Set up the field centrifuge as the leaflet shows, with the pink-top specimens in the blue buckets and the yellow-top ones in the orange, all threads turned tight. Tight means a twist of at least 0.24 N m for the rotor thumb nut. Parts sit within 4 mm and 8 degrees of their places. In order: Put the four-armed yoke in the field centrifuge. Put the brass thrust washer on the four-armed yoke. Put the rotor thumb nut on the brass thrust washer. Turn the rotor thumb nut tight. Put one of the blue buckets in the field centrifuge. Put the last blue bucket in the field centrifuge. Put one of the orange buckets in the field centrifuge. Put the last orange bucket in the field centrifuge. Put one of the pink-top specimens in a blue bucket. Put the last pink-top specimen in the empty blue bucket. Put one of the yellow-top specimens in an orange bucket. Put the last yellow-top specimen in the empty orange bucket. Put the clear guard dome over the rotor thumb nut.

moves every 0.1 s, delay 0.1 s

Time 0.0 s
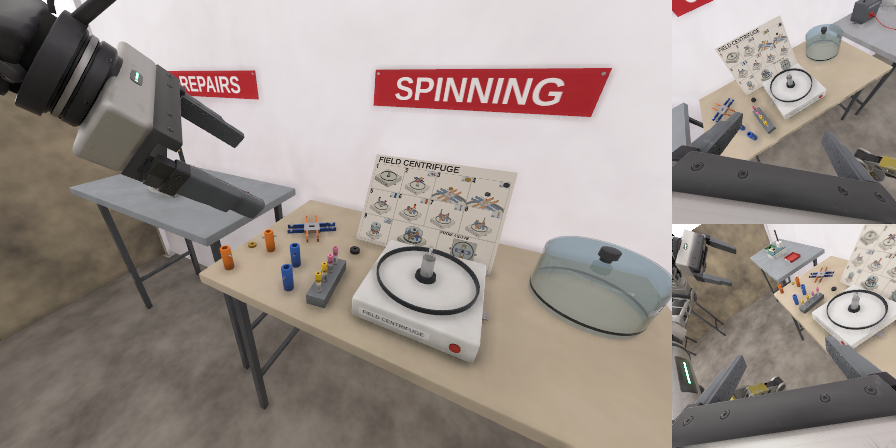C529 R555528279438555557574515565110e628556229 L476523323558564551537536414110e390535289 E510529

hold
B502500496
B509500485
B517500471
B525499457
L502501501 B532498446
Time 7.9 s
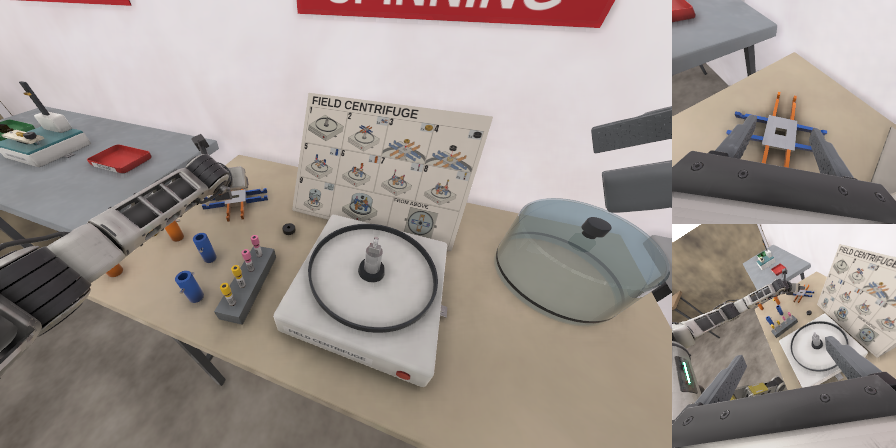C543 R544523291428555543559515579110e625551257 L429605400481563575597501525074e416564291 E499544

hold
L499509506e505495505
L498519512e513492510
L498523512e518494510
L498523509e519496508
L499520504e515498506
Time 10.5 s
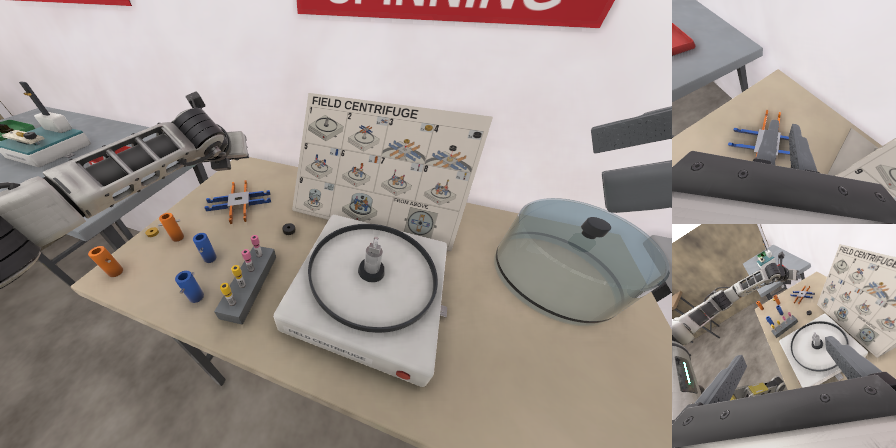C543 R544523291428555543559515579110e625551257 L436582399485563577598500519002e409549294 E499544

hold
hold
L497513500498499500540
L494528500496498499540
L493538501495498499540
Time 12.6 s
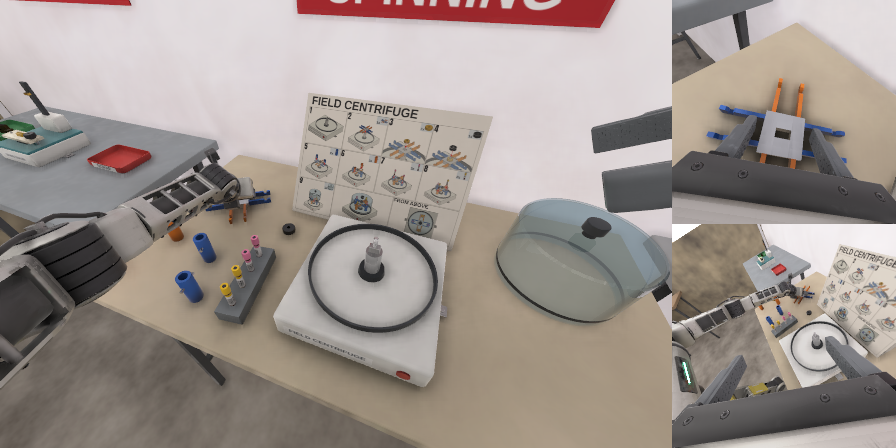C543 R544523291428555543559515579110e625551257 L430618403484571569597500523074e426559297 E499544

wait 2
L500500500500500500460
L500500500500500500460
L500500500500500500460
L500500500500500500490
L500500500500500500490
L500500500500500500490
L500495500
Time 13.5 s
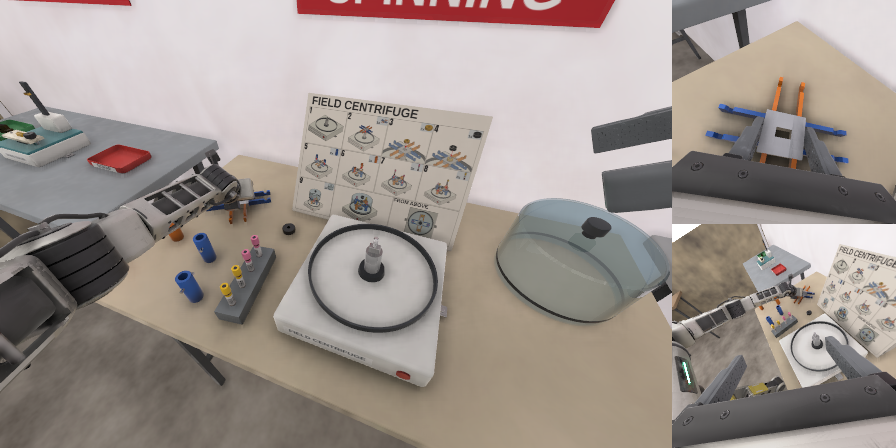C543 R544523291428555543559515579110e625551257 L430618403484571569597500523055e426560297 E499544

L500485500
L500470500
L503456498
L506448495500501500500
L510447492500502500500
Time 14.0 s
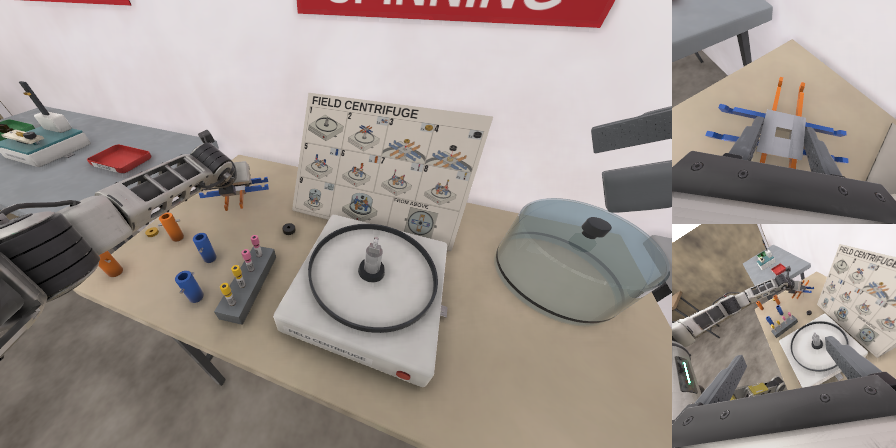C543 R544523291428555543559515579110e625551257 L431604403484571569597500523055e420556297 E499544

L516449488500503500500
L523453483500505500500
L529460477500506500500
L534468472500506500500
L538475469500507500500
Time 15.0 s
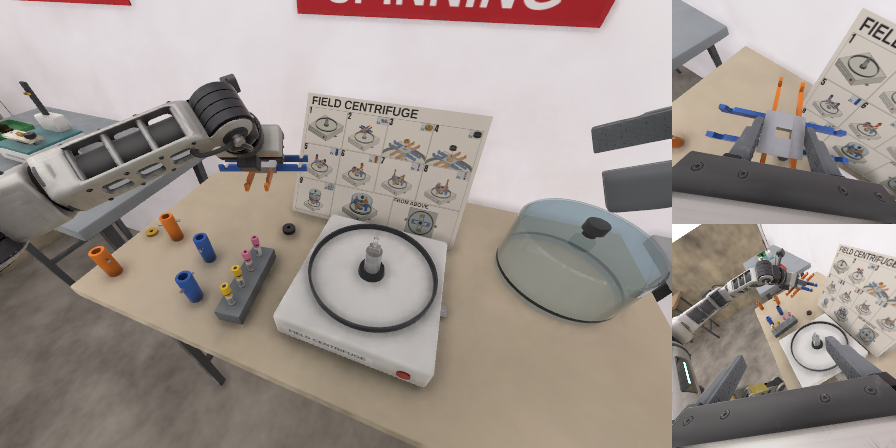C543 R544523291428555543559515579110e625551257 L465572375499570571600501501055e408546294 E499544

L544501464499508500500
L544500464499508499500
L544500465500508499500
L544500465500508500500
L543500465500509500500
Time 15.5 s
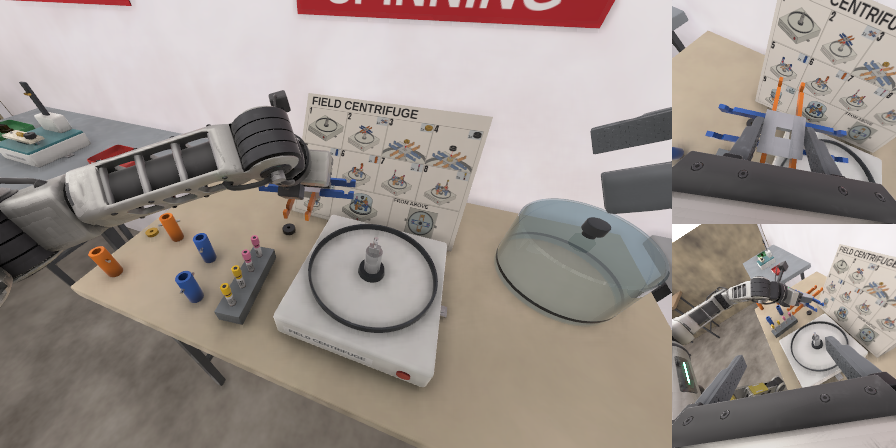C543 R544523291428555543559515579110e625551257 L490572355511570570599500485055e415548297 E499544

L543500464500509500500
L543500464500508500500
L543500464500508500500
L536505470500507500500e526501506
L525515480500505500500
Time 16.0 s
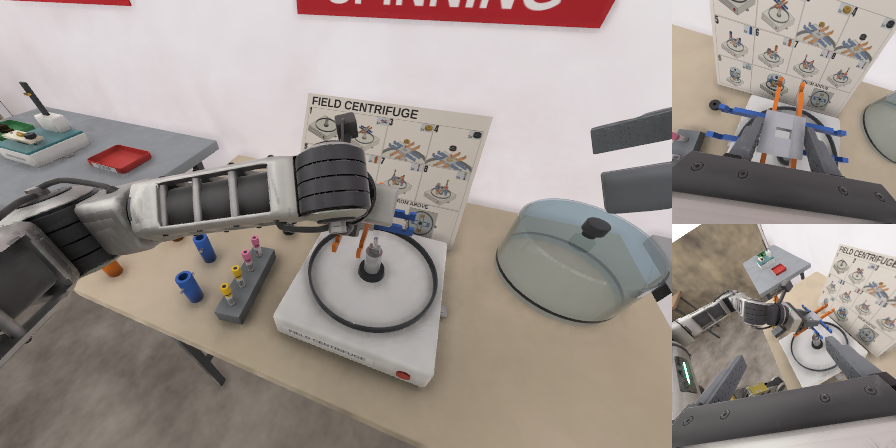C543 R544523291428555543559515579110e625551257 L513573336521571568595500470055e430550302 E499544

L513516490
L505508496
L501501499499501500500
hold
hold
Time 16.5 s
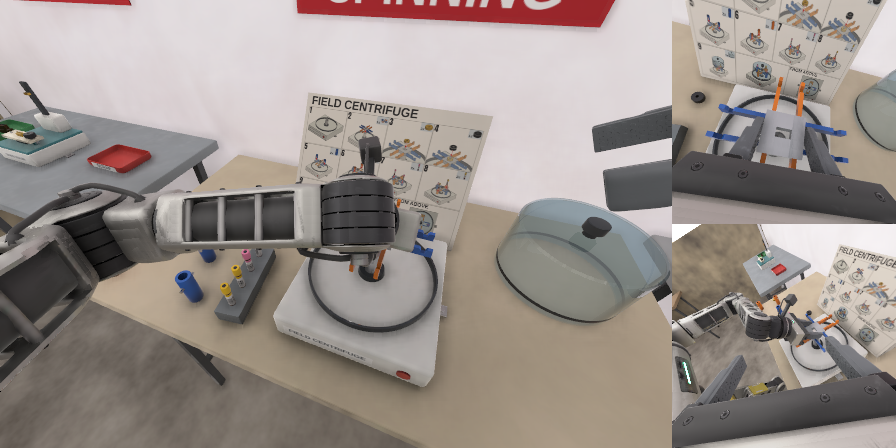C543 R544522291428555543559515579110e625551257 L519577332524571566594500466055e435552302 E499544

L499509499
L499519499
L499520500501501499500
L500516500
L500513499500500500500
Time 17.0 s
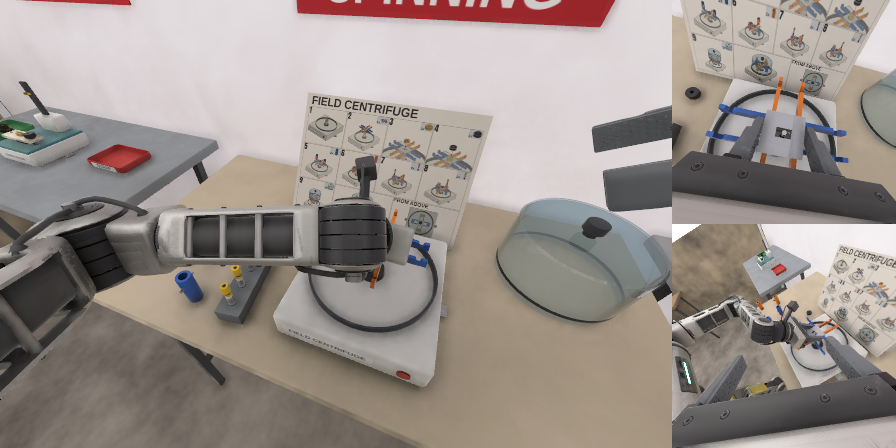C543 R544522291428555543559515579110e625551257 L518585332525571566594500465055e433555301 E499544

L500511500
L500507500
hold
hold
L500502500500500500519
hold
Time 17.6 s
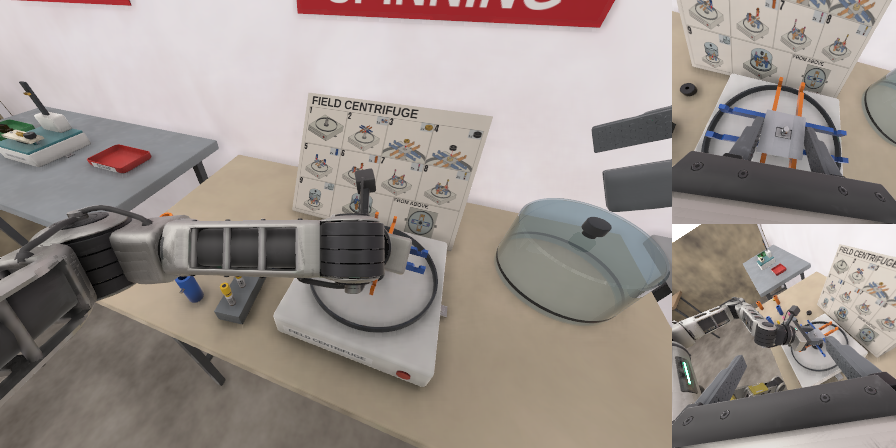C543 R544522291428555543559515579110e625551257 L518588332525570567594500465055e433558300 E499544

hold
L499500500
L499494500
L500485500
L495473502
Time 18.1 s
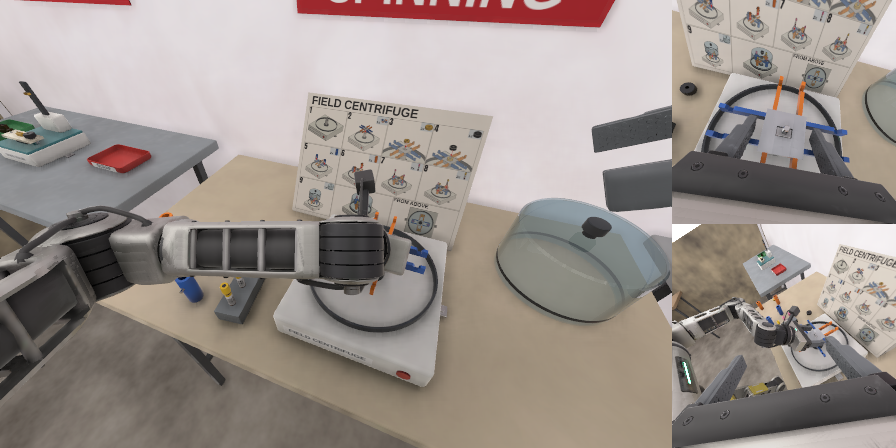C543 R544522291428555543559515579110e625551257 L518588332525570567594500466074e433558300 E499544

L485464504
L471467507499501501500
L459481511
L451493513499501500500
L449499514499502500500
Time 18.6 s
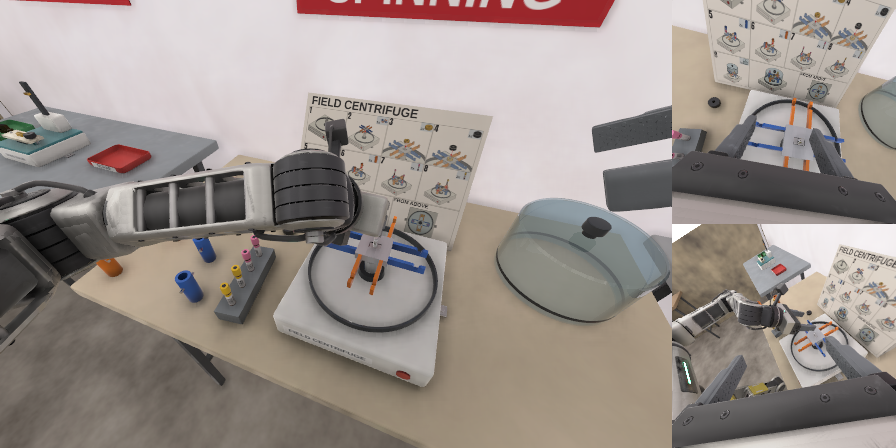C543 R544522291428554543559515579110e625551257 L506573335525571566594500465074e422550300 E499544

L449500514499502501500e451492475
L449500514498501501500e454489473
L449500514
L448501514499501500500
L448501514499502501500
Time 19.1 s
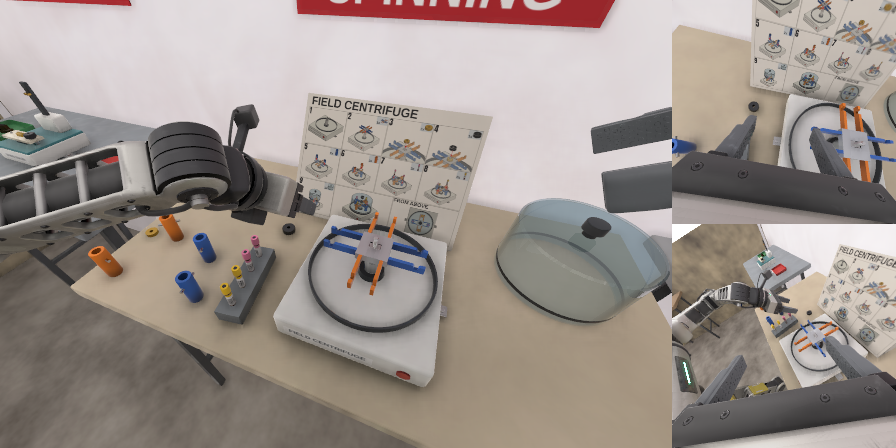C543 R544523291428554543559515579110e625551257 L478573343526573563593500462074e396546285 E499544

L448500514499502501500
L449500514
L449500514499501500500
L448501514499501501500
L448500514499501501500
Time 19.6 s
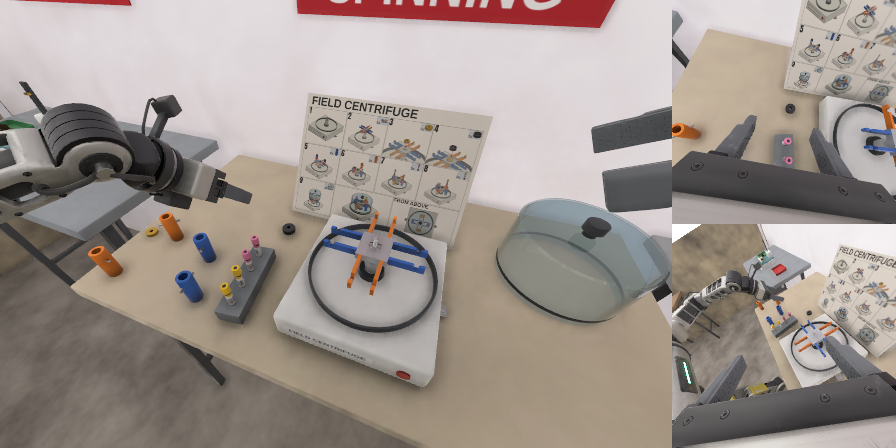C543 R544522291428555543559515579110e625551257 L449573350527574561591500459074e382542268 E499544

L449500513499502501500
L449500514499502501500
L448501514
L448501514499501501500e497493495
L449502514499502501500e499495499
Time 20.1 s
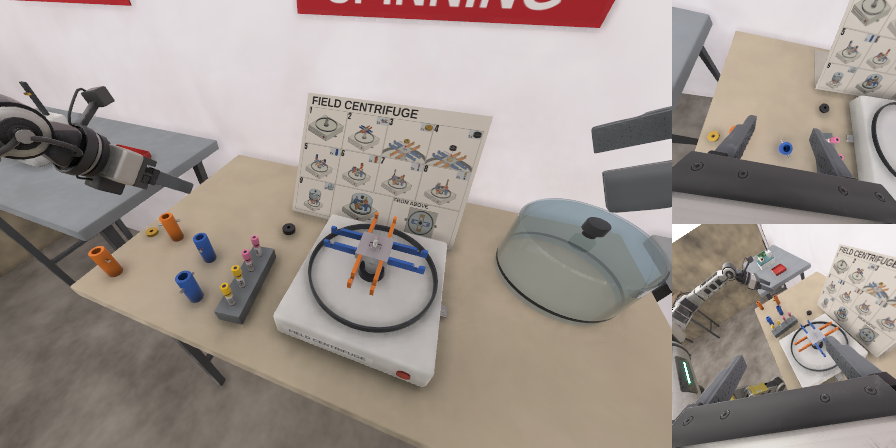C543 R544522291428555543559515579110e625551257 L418573358528576559590500457074e377539259 E499544

L450504513
L453511512499501501500
L456518512499501501500
L462527511499501501500
L469535509
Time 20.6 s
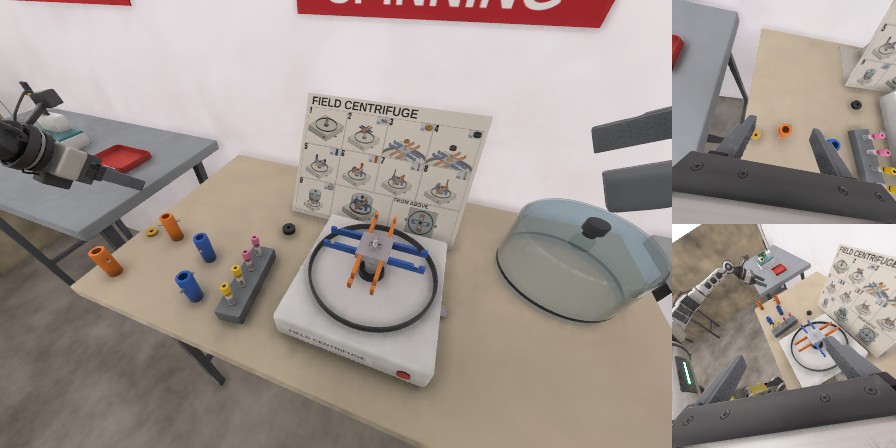C543 R544522291428555543559515579110e625551257 L394578364529577557589500455074e378540261 E499544

L478540506500501501500
L486543503
L493541502
L497535501
L499524500
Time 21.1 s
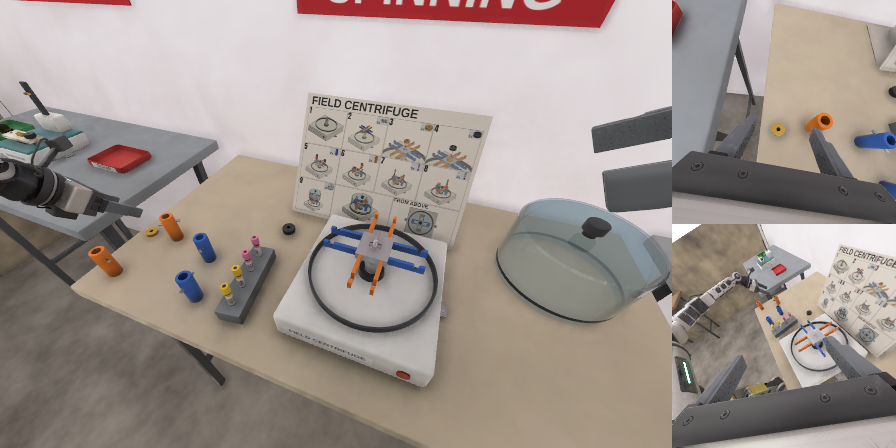C543 R544522291428555543559515579110e625551257 L383601367529578556588500453074e383549267 E499544

hold
hold
L500499500
hold
L501505503500500500472
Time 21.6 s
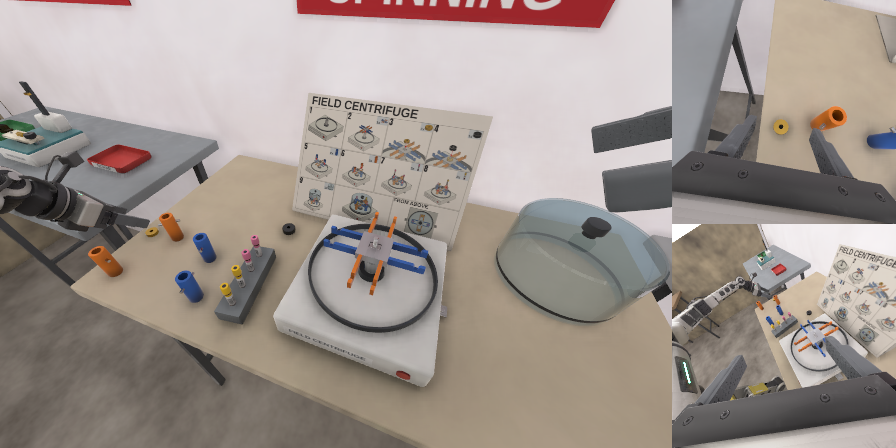C543 R544522291428555543559515579110e625551257 L383605367529578556589500454074e383550267 E499544

L504514509
L507521511
L506524510
L503522506
L501519502
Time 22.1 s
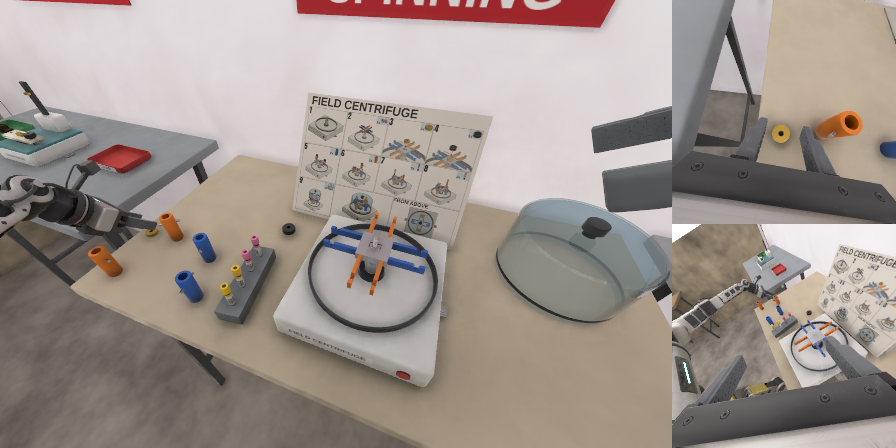C543 R544522291428555543559515579110e625551257 L385615372529578556588500453046e390556274 E499544

L500513500
hold
hold
hold
L499500500500500500460
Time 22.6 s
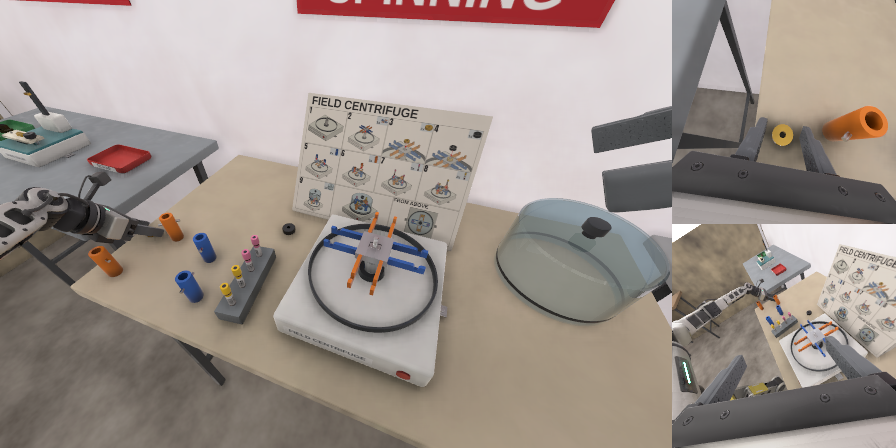C543 R544522291428555543559515579110e625551257 L385619372529578556589500453046e391557275 E499544

L500500500500500500460
L500500500500500500464
L500500500
L500495500
L501485500
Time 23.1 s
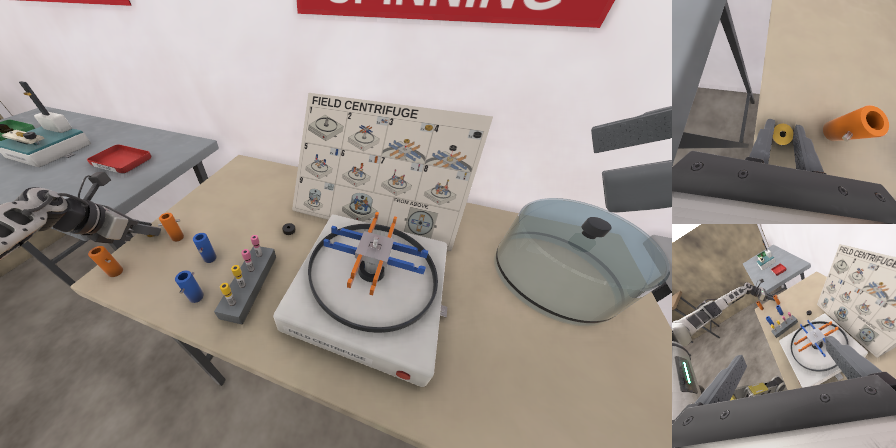C543 R544522291428555543559515579110e625551257 L385619372529578556589500454027e391557275 E499544

L502472499
L505459498
L512453496
L521454494
L530460491500501499500
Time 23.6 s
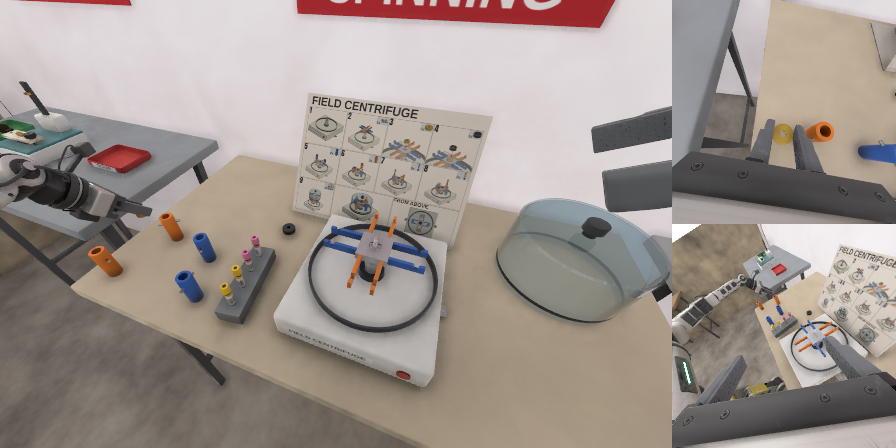C543 R544522291428555543559515579110e625551257 L389600371529578556589501454027e384550270 E499544

L538468488500502499500
L544478487
L548486486500502500500
L550491485
L550493485
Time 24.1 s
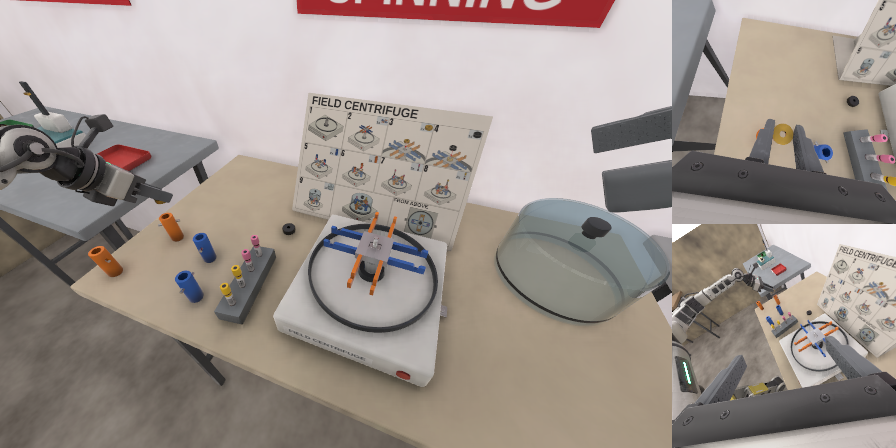C543 R544522291428555543559515579110e625551257 L412586364530578555587501451027e379543263 E499544

L550494485499502499500
L550495485
L550495485500502500500e505499510
L550495485e507499513
L550495485500502500500
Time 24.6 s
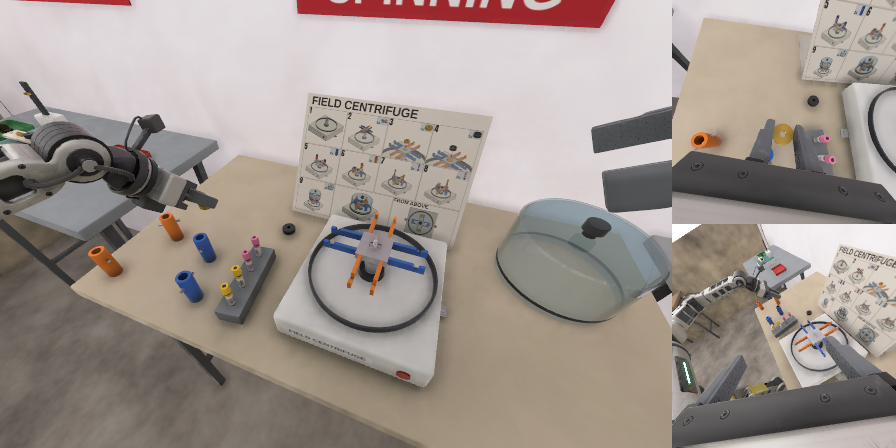C543 R544523291428555543559515579110e625551257 L439583356532578554586501449027e380543266 E499544

L550495485
L550495485500501499500
L550495484500502499500
L550495484
L550494485500502500500e526501528
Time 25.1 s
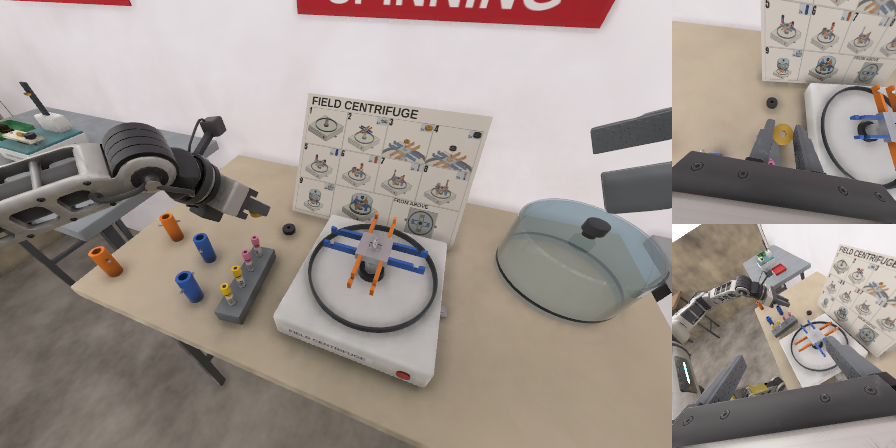C543 R544523291428555543559515579110e625551257 L467580347534577553584500446027e388546276 E499544

L550495485
L550495485500501500500
L550495485500502500500
L550494485
L549495485500501500500
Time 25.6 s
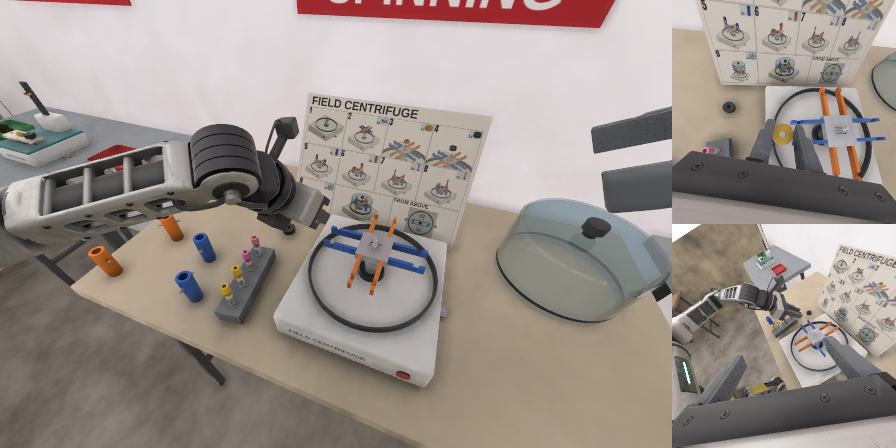C543 R544523291428555543559515579110e625551257 L495577339535577553583500444027e405548292 E499544

L549495484500502500500
L544498486
L534504490
L521506494e518501505
L509504497
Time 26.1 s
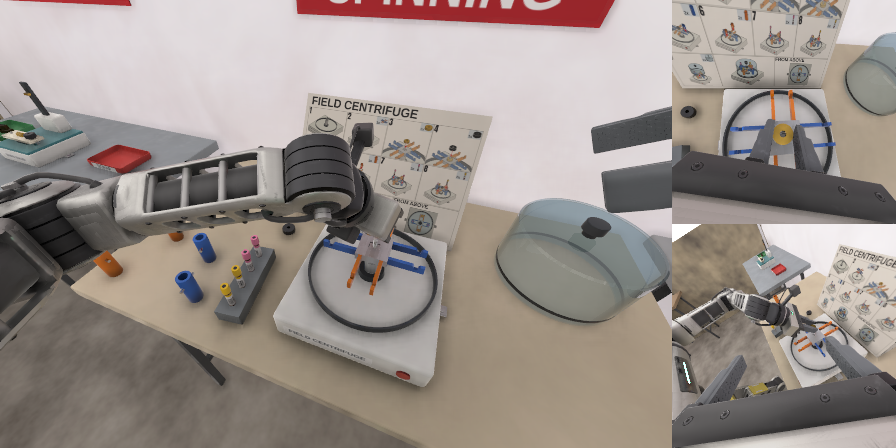C543 R544523291428555543559515579110e625551257 L518577332536578552582501443027e426549301 E499544

hold
hold
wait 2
L499507500
L499513500
L500515499
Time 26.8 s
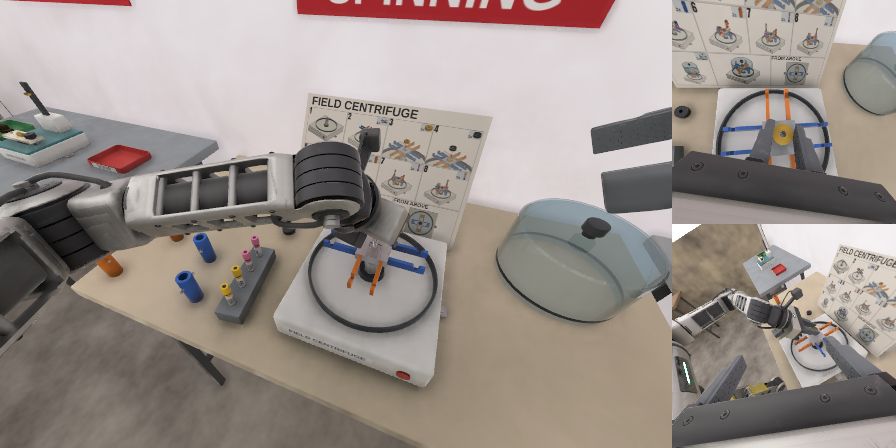C543 R544523291428555543559515579110e625551257 L519579332536577552582500442027e428549302 E499544

L500513499
L500511500
L500509500
L500505500
hold
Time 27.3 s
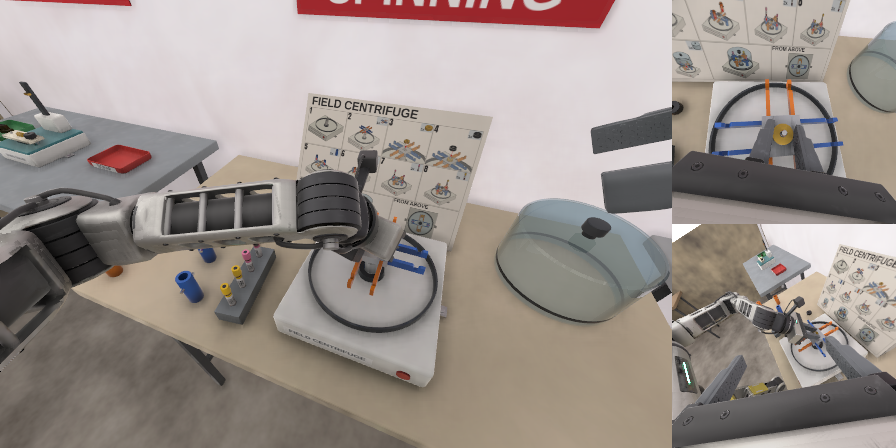C543 R544523291428555543559515579110e625551257 L519586332536577552582500442027e427553300 E499544

hold
L500502500500501500524
hold
hold
hold
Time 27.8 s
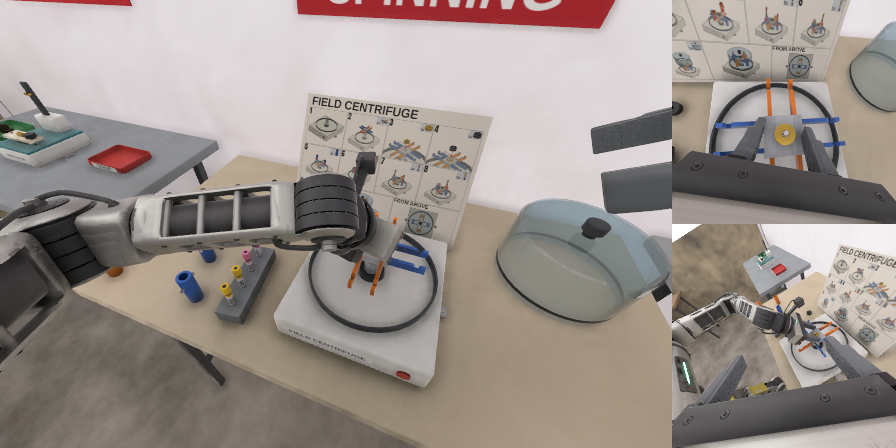C543 R544523291428555543559515579110e625551257 L519586332537577552581500442050e427553300 E499544

L501496499
L500486500
L494473505499499501500
L483466513499497501500
L472471522499496501500
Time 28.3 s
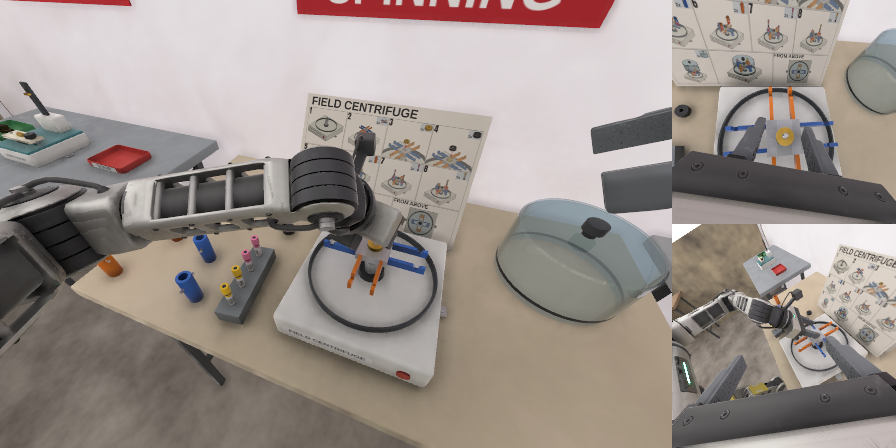C543 R544523291428555543559515579110e625551257 L517578333536578552582500443051e427550301 E499544

L462485529498495501500
L457495533497494501500
L455499535497494501500
L456502534498495501500
L457505533498495501500
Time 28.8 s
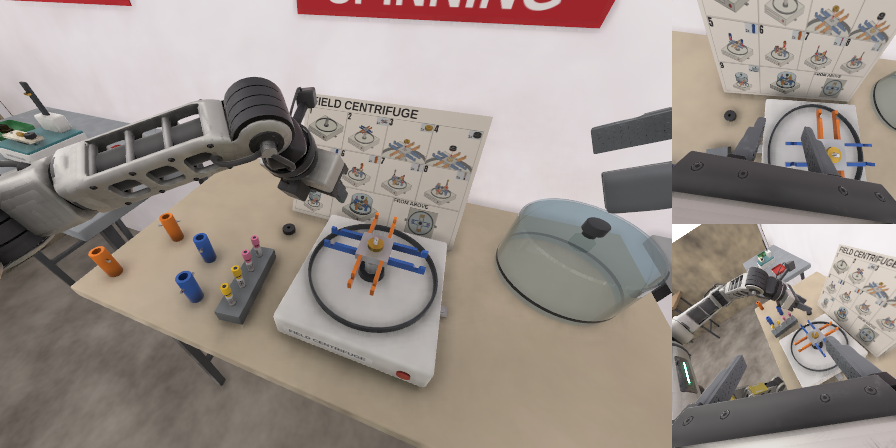C543 R544523291428555543559515579110e625551257 L495572350529581551587499451051e414544298 E499544

L459512532498494502500
L462519530498494502500
L467528525498496501500
L473536520499497501500
L481541514500497501500e497512495
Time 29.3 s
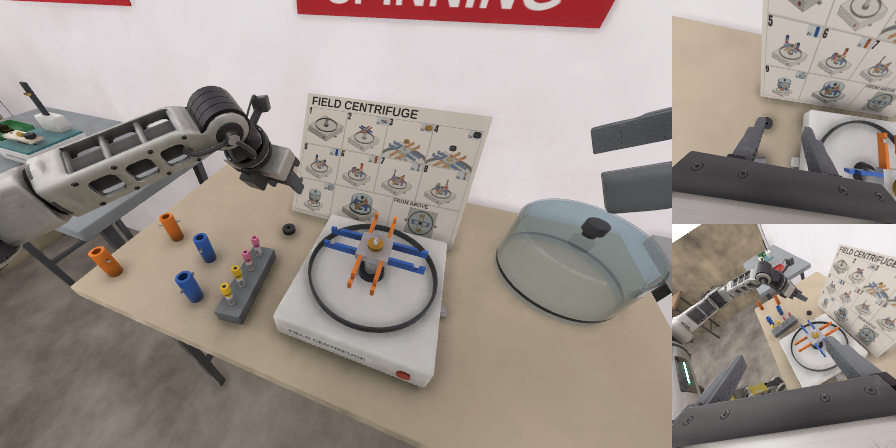C543 R544523291428555543559515579110e625551257 L474582366523583550591500459051e407546293 E499544

L488544509
L494541505500499500500
L498536501
L500524500
L500510500
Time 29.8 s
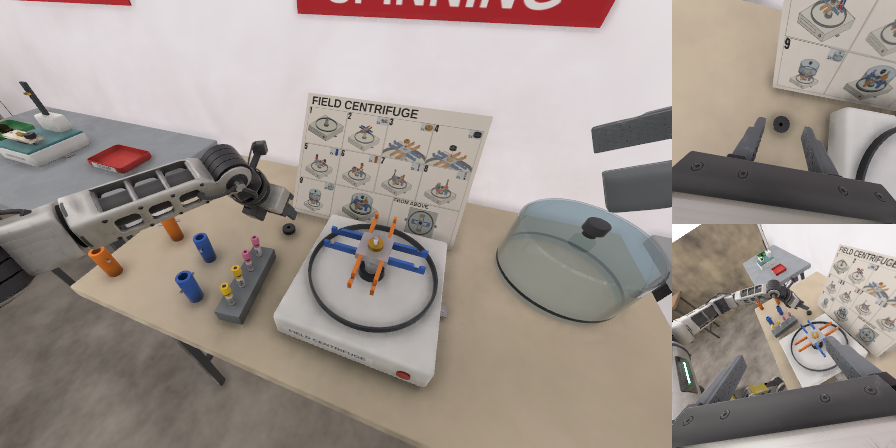C543 R544522291428555543559515579110e625551257 L469604369521584550592500461051e407554291 E499544

L500502500
hold
hold
L503509506
L505518511
L505523511
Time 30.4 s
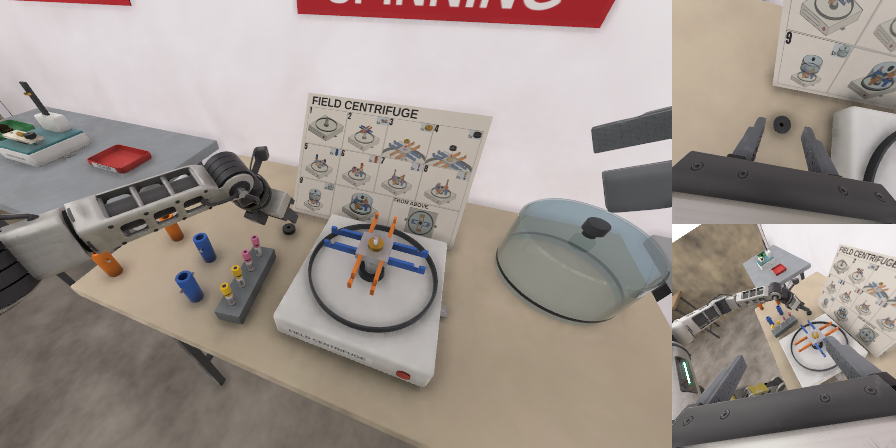C543 R544522291428555543559515579110e625551257 L470607371521584551592500462051e408556291 E499544

L503524508
L502521504
L501516501
L499509500
hold
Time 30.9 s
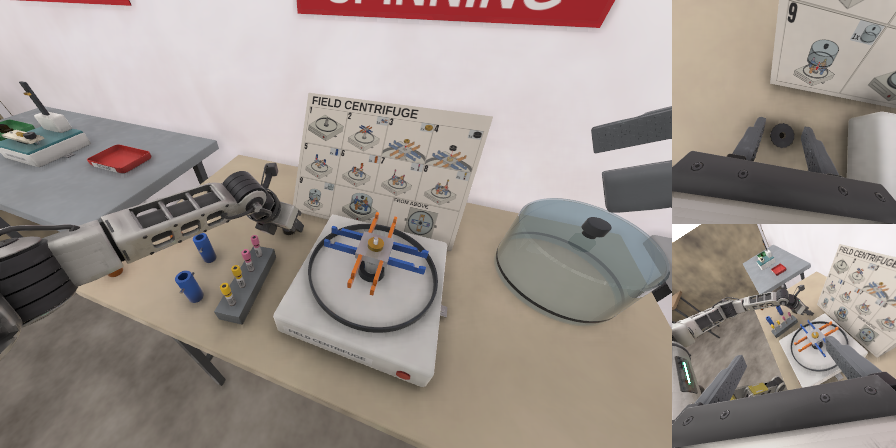C543 R544523291428555543559515579110e625551257 L471618374521584550592500462051e414561292 E499544

hold
L500499500500500500460
L500500500500500500460
L500500500500500500460
L500500500500500500490
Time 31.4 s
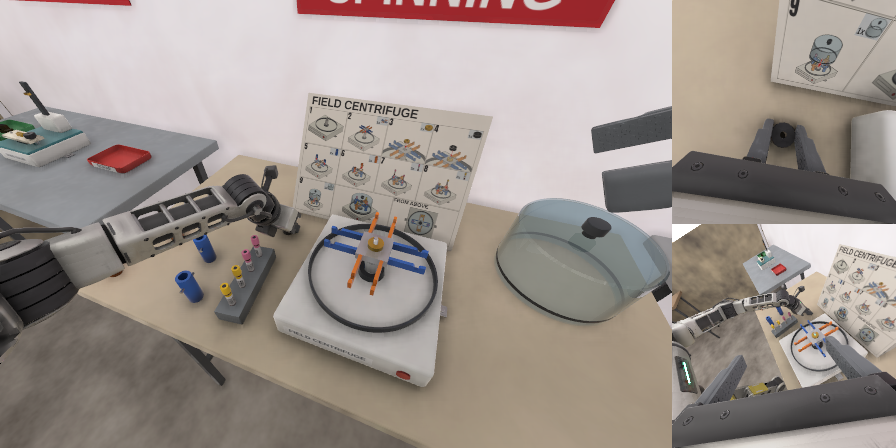C543 R544523291428555543559515579110e625551257 L471619374521584551592500461030e414561292 E499544

L500498500500500500490
L501491500500500500490
L501480500
L502467498
L504457495
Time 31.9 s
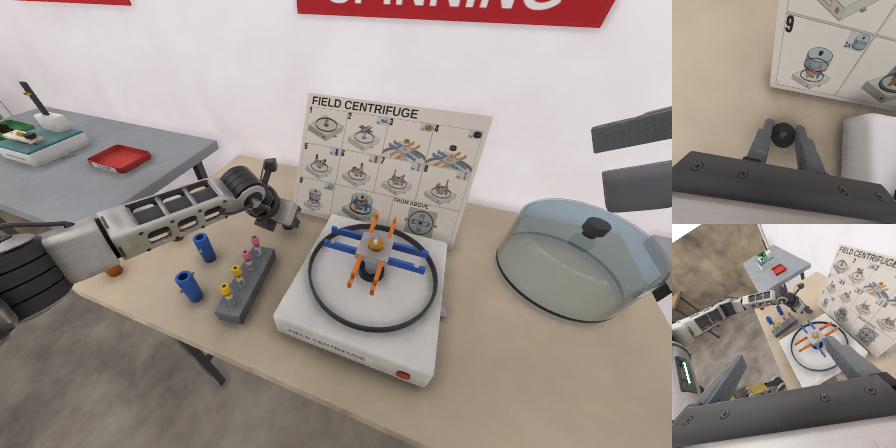C543 R544523291428555543559515579110e625551257 L472613374521584551592500462030e413559292 E499544

L510453491499501500500
L516455487
L521460482500502500500
L526465477500503500500
L530473473500503500500
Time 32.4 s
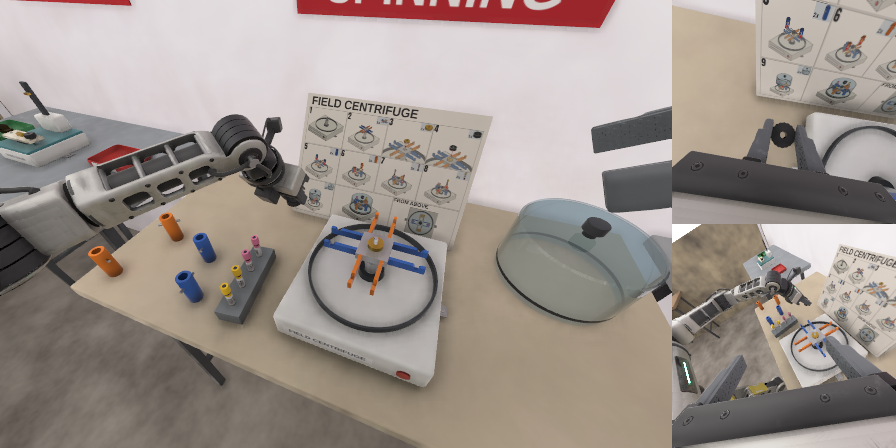C543 R544523291428555543559515579110e625551257 L480589367522584550591500459030e411550294 E499544

L534478470500503500500e510490508
L536483468500503500500e514491509
L537487467500503500500
L537489467500503500500
L537489467500503500500
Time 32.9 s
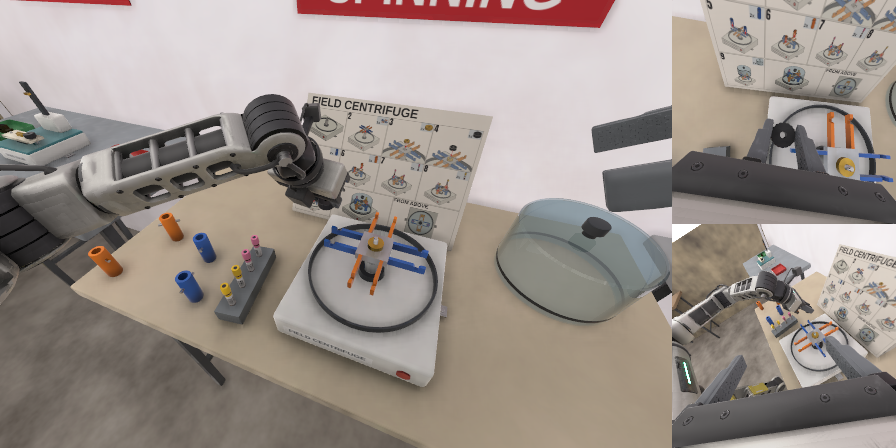C543 R544522291428555543559515579110e625551257 L499578349525584549589500454030e417546299 E499544

L537488467500503500500
L535489469499503500500
L529497475499502500500
L521503481500502500500
L510504490
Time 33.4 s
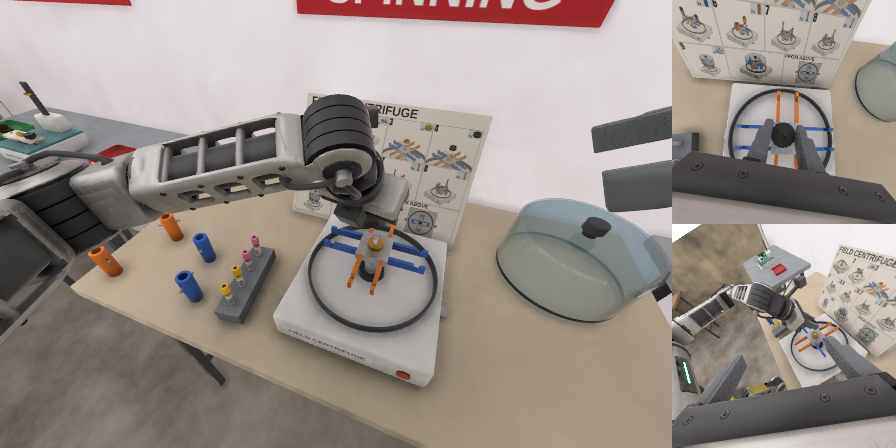C543 R544522291428555543559515579110e625551257 L518574333527584547586500450030e433544304 E499544

hold
hold
hold
L501507500
L501514501
L500515501
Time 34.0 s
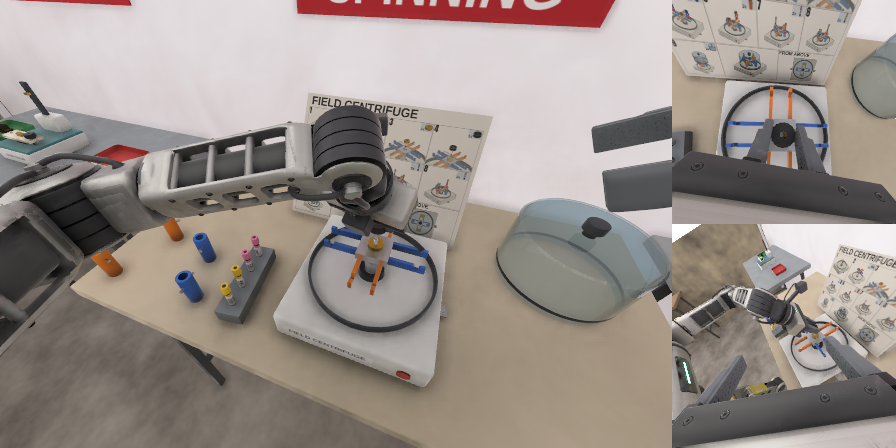C543 R544522291428555543559515579110e625551257 L519577332527584547586500449030e433546303 E499544

L499511500
L500509499
L500507500
L500504501
L500502500
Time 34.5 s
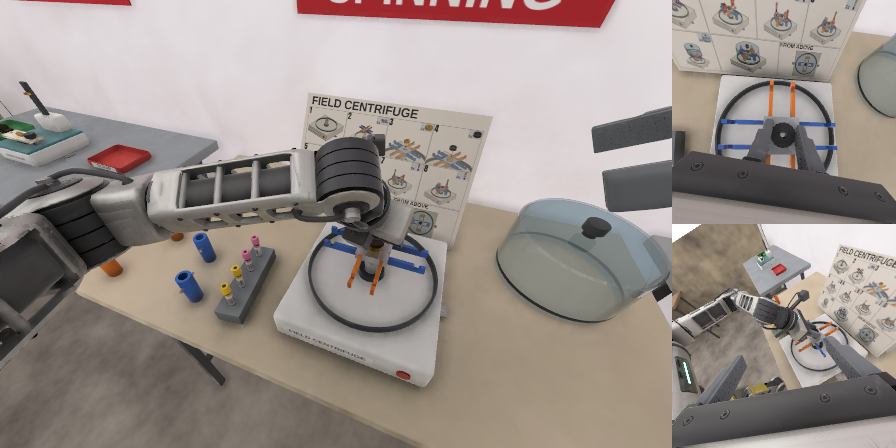C543 R544522291428555543559515579110e625551257 L519582332528584547586500449030e433549303 E499544

hold
hold
L500502500500500500516
hold
hold
hold
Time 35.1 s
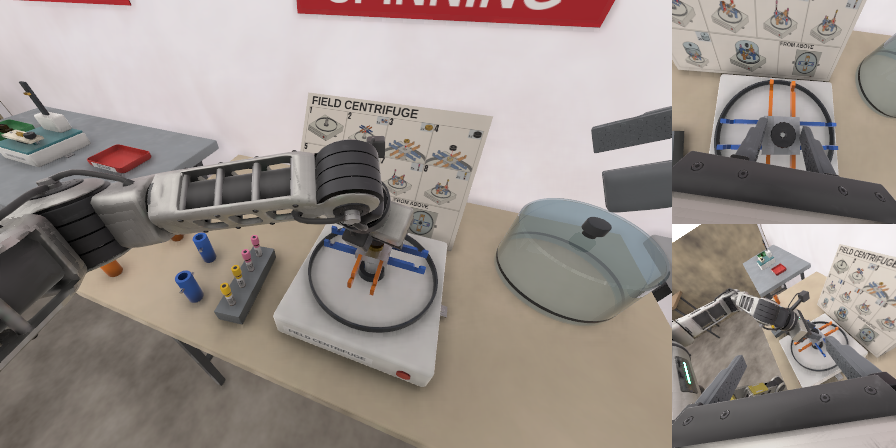C543 R544522291428555543559515579110e625551257 L519582332527584547586500450046e433549303 E499544

L500499500497498500500
L499499500491494501500
L499498499487490501500
L500498498486489502500
L500499498487489502500
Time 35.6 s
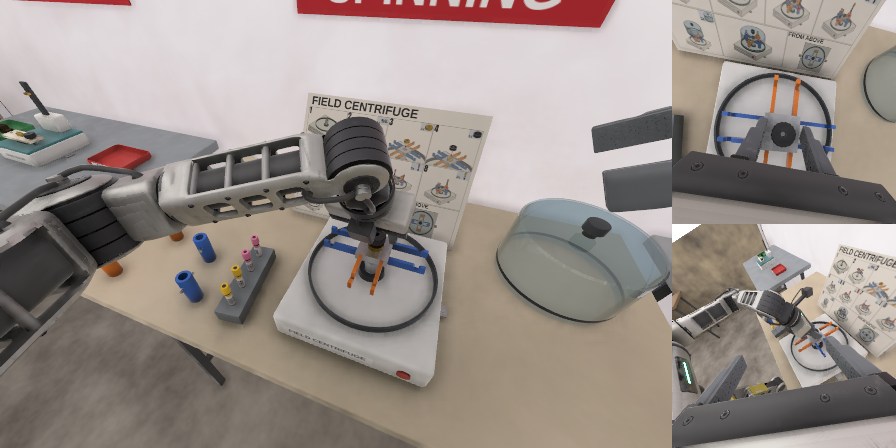C543 R544522291428555543559515579110e625551257 L518582332522590538591495459046e435548303 E499544

L500499498487489502500
L499500499487489503500
L499501499488489504500
L499502498488489505500
L499502498488488505500
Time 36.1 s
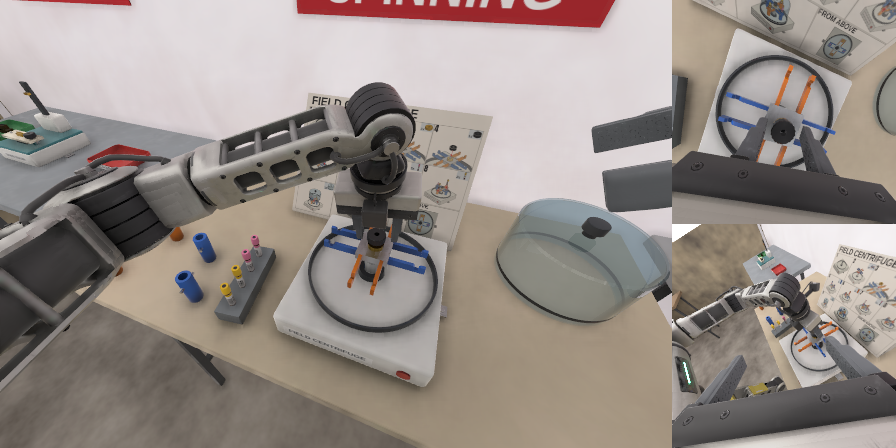C543 R544522291428555543559515579110e625551257 L518582331510598518598493481046e444546304 E499544

L499502499489488505500e515493501
L499502499489488505500e514487502
L500502499491480504500e509483502
L500501500496465502500
L500500500500454500500e499498500
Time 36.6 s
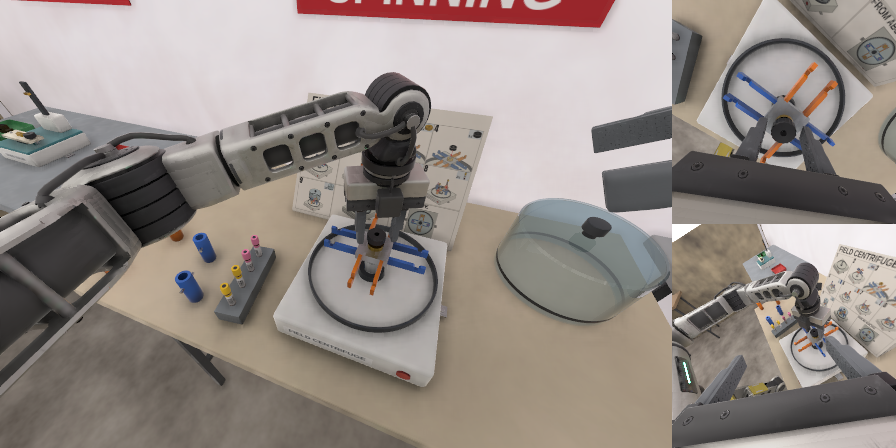C543 R544522291428555543559515579110e625551257 L518583330500600500599500515046e451541305 E499544

L500500500500451500500
L499501500500451500500
L500501500500451500500
L500500500500450500500
L500500500500450500500
